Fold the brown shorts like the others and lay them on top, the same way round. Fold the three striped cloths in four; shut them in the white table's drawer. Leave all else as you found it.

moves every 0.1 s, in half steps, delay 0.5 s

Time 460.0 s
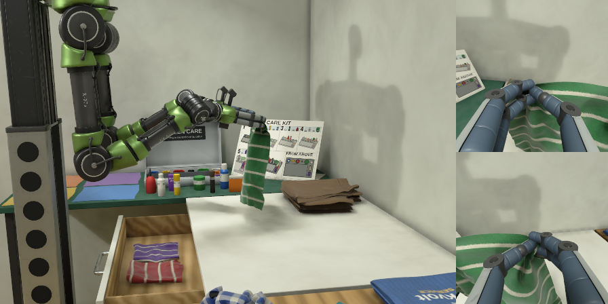C510 R527547655596524514514500401000t500499642i512503646m488510644e402567603 L521547698596524514514500401000t500504644i512495646m488503644e385567712

B497436500
B497434500
B497433500
B496433501
B496436501
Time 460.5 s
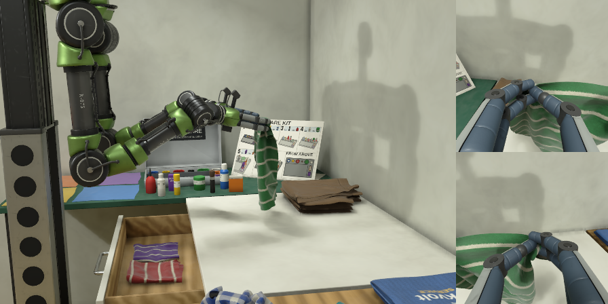C510 R529547633596524514514500401000t500499642i512503646m488510644e403567581 L523546676596523514514500401000t500504644i512495646m488503644e387567690

B497440500
B497446500
B498454500
B498463500
B499472500
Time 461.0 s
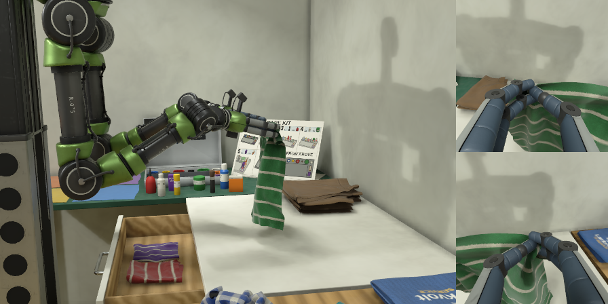C510 R533547599596524514514500401000t500499642i512503646m488510644e407567546 L526547642596524514514500401000t500504644i512495646m488503644e391567656

B499482500
hold
hold
hold
hold
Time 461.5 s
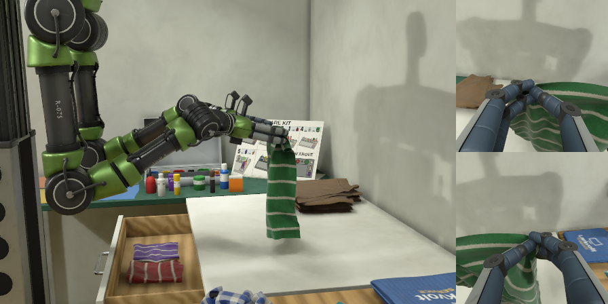C510 R535547571596524514514500401000t500499642i512503646m488510644e409567519 L529547614596524514514500401000t500504644i512495646m488503644e393567629

hold
hold
hold
hold
hold
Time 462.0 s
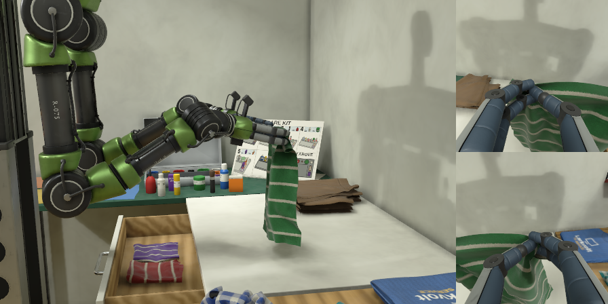C510 R535547568596524514514500401000t500499642i512503646m488510644e410567515 L529547611596524514515500401000t500504644i512495646m488503644e393567624

hold
hold
hold
hold
hold
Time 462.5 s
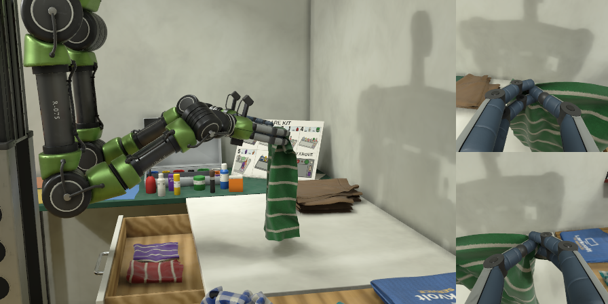C510 R535547567596524514514500401000t500499642i512503646m488510644e410567515 L529547610596524514514500401000t500504644i512495646m488503644e393567624

hold
hold
hold
hold
hold
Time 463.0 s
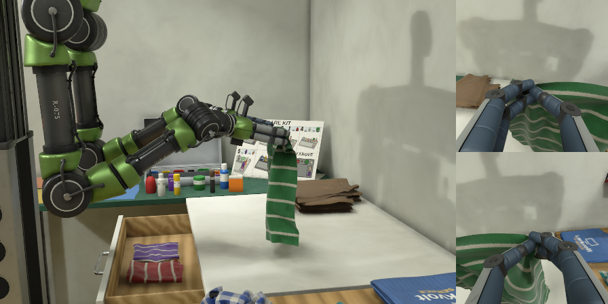C510 R535547568596524514514500401000t500499642i512503646m488510644e410567515 L529547611596524514514500401000t500504644i512495646m488503644e393567624

hold
hold
hold
hold
hold
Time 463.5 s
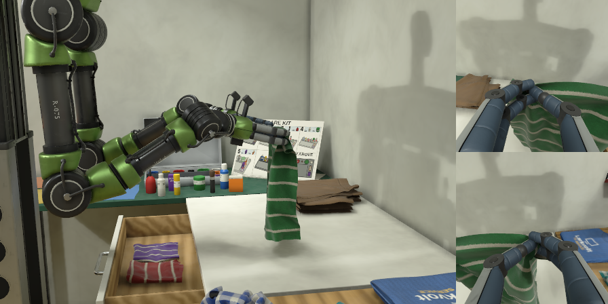C510 R535547568596524514514500401000t500499642i512503646m488510644e410567515 L529547611596524514514500401000t500504644i512495646m488503644e393567624

hold
hold
hold
hold
hold
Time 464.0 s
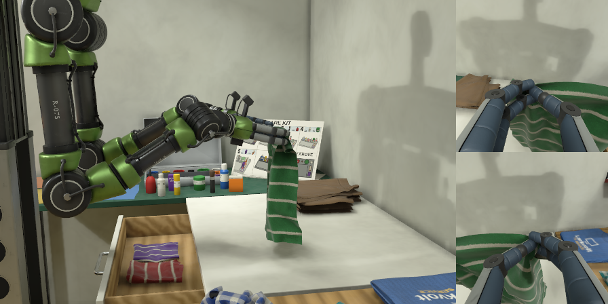C510 R535547568596524514514500401000t500499642i512503646m488510644e410567515 L529547611596524514514500401000t500504644i512495646m488503644e393567624

hold
hold
hold
hold
hold
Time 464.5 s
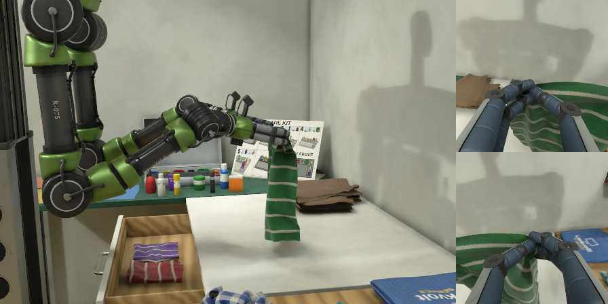C510 R535547568596524514514500401000t500499642i512503646m488510644e410567515 L529547611596524514514500401000t500504644i512495646m488503644e393567624

hold
hold
hold
hold
hold
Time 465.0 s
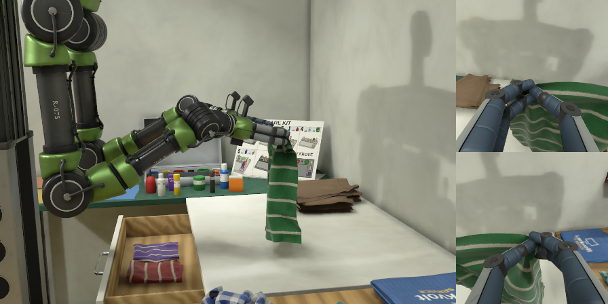C510 R535547568596524514514500401000t500499642i512503646m488510644e410567515 L529547611596524514514500401000t500504644i512495646m488503644e393567624

hold
hold
hold
hold
hold
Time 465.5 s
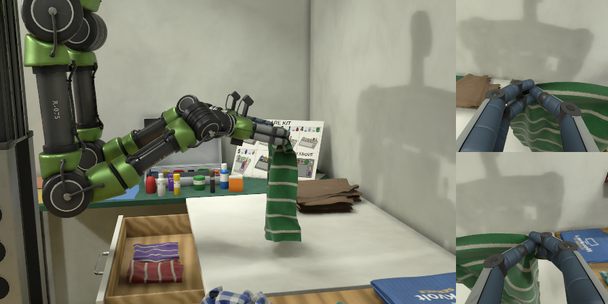C510 R535547568596524514514500401000t500499642i512503646m488510644e410567515 L529547611596524514514500401000t500504644i512495646m488503644e393567624

hold
R504498498 L504498500
R513500498 L513500498
R523502497 L525502496
R531504496 L531504496
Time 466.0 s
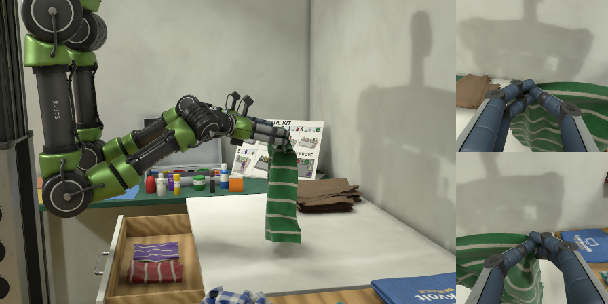C510 R535547568596524514514500401000t500499642i512503646m488510644e410567515 L529547611596524514514500401000t500504644i512495646m488503644e393567624

R535506494 L536506496
R537508493 L536510496
R535510494 L535512494
R535512494 L535514494500502500500
R532514493 L533516495
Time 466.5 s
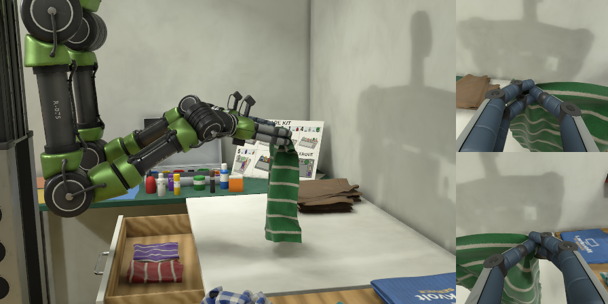C510 R537547567596524514514500401000t500499642i512503646m488510644e411567515 L531547611596524514514500401000t500504644i512495646m488503644e395567624

R532516493 L533518495
R530520494 L530520494
R529524495 L528524493
R524526495 L523528493
R518530496 L518532496
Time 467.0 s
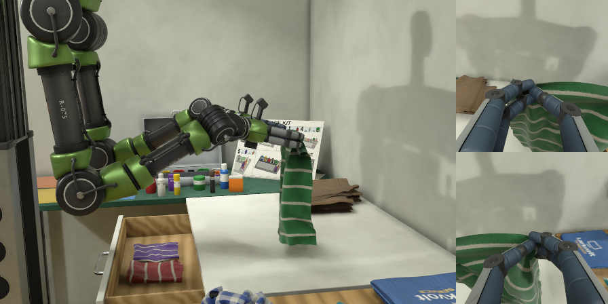C510 R545549566596524514514500401000t500499642i512503646m488510644e417567517 L539549610596524514514500401000t500504644i512495646m488503644e402567624

R508536498 L508534498
R496536502 L497534504
R487536506 L487536506
R482534509 L482534509
R477532512499500503500 L477532512499500503500
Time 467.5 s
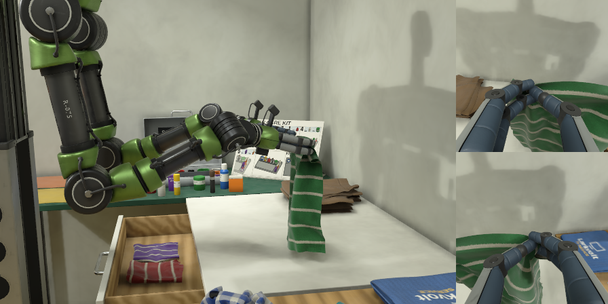C510 R551553565596524514514500401000t500499642i512503646m488510644e421566518 L545553608596524513514500401000t500504644i512495646m488503644e407566623

R472528512 L473528513
R470526511499502503500 L470524513499498503500
R468524512499500503500 L468524512499498503500
R466520513499500503500 L467522510500500504500
R465520511500500504500 L465522511
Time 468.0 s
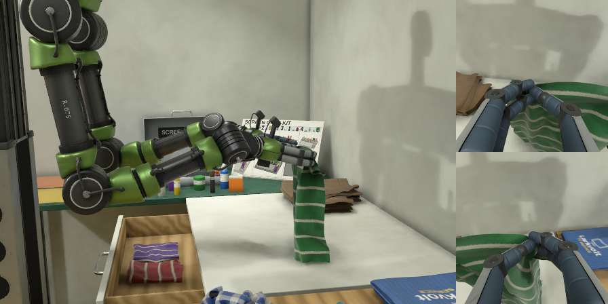C510 R552562566596524514514500401000t500499642i512503646m488510644e420567518 L546562609596524513513500401000t500504644i512495646m488503644e405566623

R466520508 L466520508
R465522506 L466522508501500502500
R464522504499500503500 L465522506500498504500
R464522504499500503500 L464522504
R464522504500500504500 L463520503500500504500
